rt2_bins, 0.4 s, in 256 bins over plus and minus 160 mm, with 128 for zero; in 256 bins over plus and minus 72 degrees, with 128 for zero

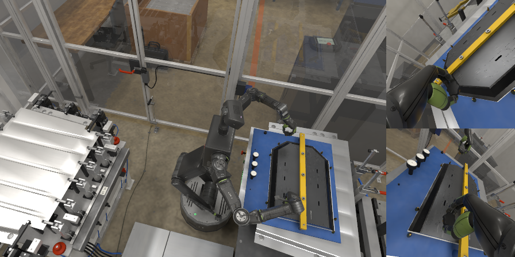R 487 -275 332, -2 -1 -100, 16 99 -1, 28, tips 15 22 124, 23 66 125, 5 66 125, -10 42 56, -22 42 51. L 478 281 335, -1 -1 -100, -98 19 1, 25, tips 15 -27 124, 24 -69 125, 6 -65 124, -10 -43 56, -22 -42 51. Base. Camera 58 -1062 1865, -13 61 -78, 97 25 3

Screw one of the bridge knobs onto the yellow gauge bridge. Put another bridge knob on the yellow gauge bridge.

0 197 92 123 128 128 101 219 128 128 128 128 128 128 128 128 128 128 128 128 128 128 128 195 165 124 128 127 203 227 128 128 128 128 128 128 128 128 128 128 128 128 128 128 128 128 128 128
